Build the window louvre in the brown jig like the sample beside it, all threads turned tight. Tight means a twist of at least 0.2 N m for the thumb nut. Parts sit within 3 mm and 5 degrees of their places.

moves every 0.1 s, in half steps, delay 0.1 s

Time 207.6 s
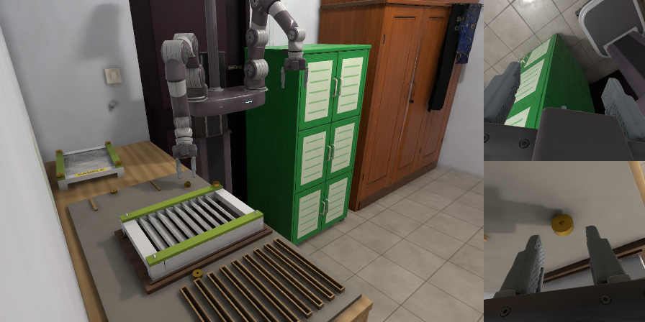C523 R442633525508584447599500515047e436517551 L563559615500600500401500517094e526462659

R500524500
hold
R500498503
hold
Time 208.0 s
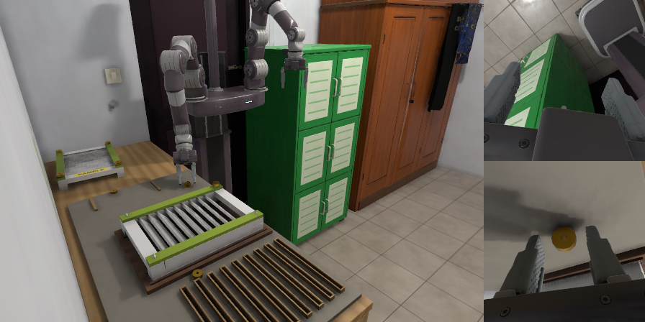C523 R442637524509582444599500517047e435521550 L563559615500600500401500517094e526462659

R499500502
R500506500
R500510500
R500508500
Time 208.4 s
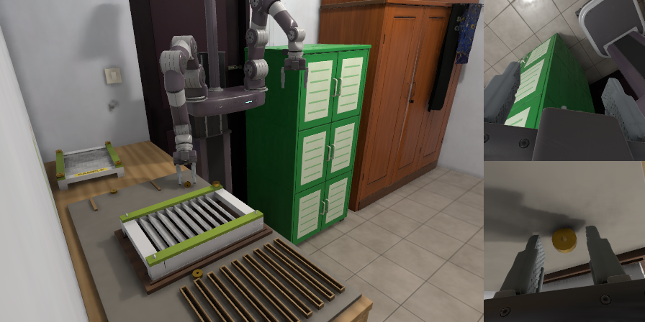C523 R442639524509582444599500517047e435523550 L563559615500600500401500517094e526462659

hold
hold
R500498503500500500475
hold
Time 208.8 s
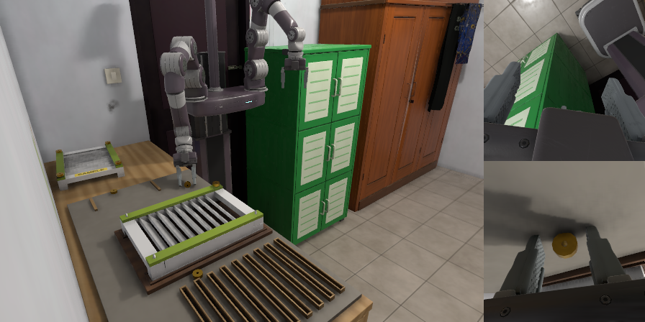C523 R442639524509582444599500517047e435523550 L563559615500600500401500517094e526462659

hold
R500498500500500500496
R500496500499500502500
R500482503498492509500
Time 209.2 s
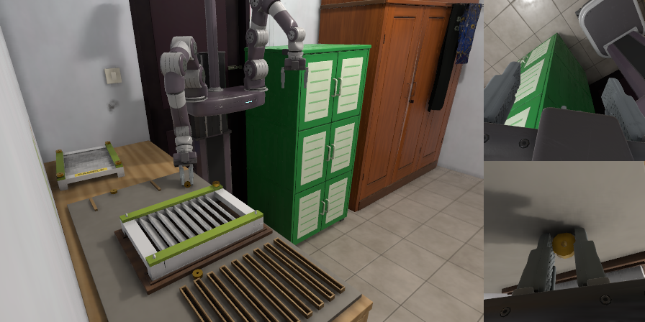C523 R442639524509582444599500517024e435523550 L563559615500600500401500517094e526462659

R500468503499480520500
R500472503494458540500e521474503
R499482502491440559500e530488499 Le500502500
R497490500493432569500
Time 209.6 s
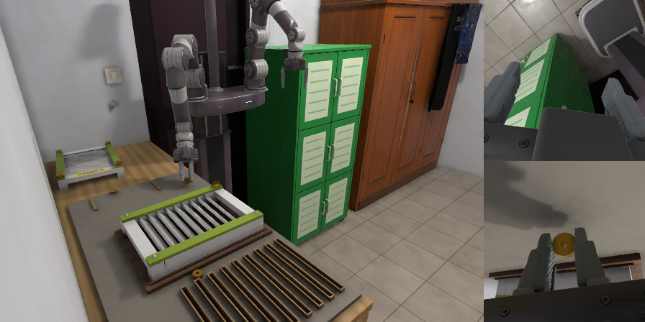C523 R442634524504582443589523539024e440518551 L563559615500600500401500517094e526462658

R499496502498430572500
R500496500501432572500
R500496500505432573500
R499496502509432572500
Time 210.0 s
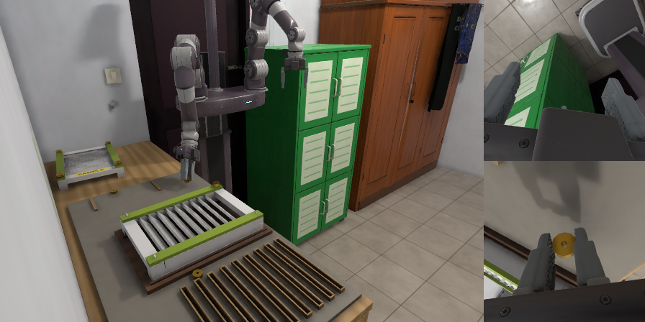C523 R441634524493580441543556571024e446519551 L563559615500600500401500517094e526462659

R499498502515432571500
R500498500519432572500
R502500501522434572500
R502504501525434569500
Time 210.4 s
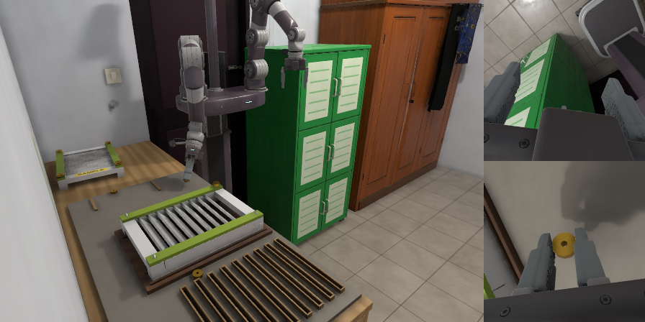C523 R441633524480579443470551581024e454519550 L563559615500600500401500517094e526462659

R499512502527436566500
R499514502525448554500
R502512501518462540500
R502506501509480521500
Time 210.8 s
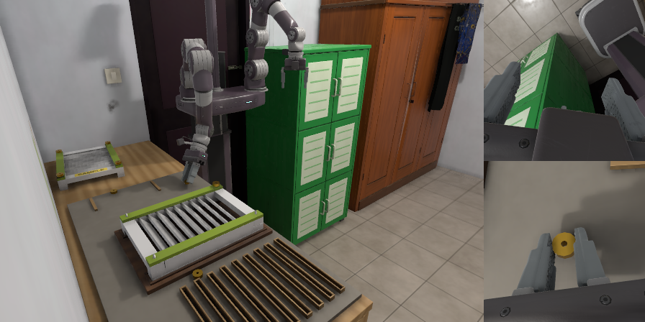C523 R441636523467577446419506558024e463523548 L563559615500600500401500517094e526462659

hold
hold
R497504503
R499508502
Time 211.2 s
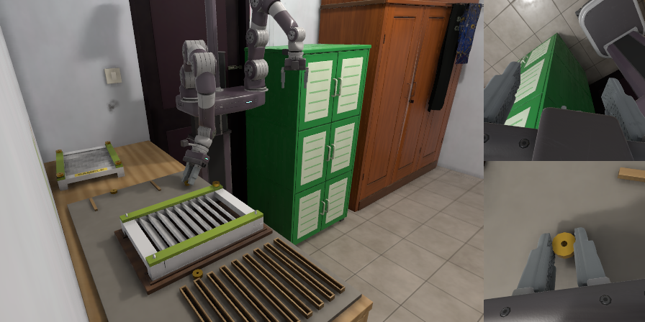C523 R441637523465577446416500554024e464525547 L563559615500600500401500517094e526462659

R500510500
R502508501
hold
R500500503500500500523
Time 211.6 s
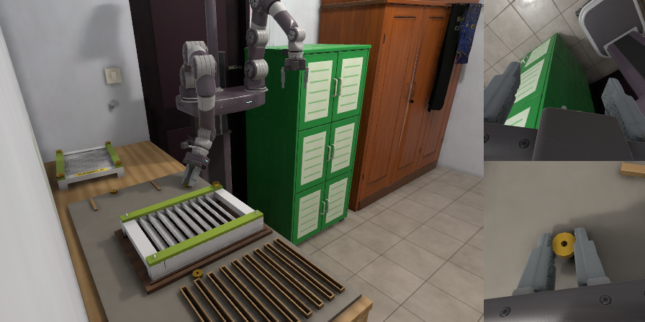C523 R441639523465577446416500554024e464526547 L563559615500600500401500517094e526462659

hold
R497500503
hold
hold
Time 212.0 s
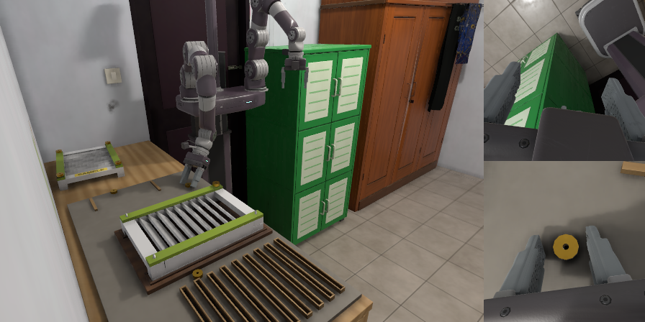C523 R441639523465577446416500554047e464526547 L563560615500600500401500517094e526462659

hold
hold
R499498502504500493500
R499496502509498487500
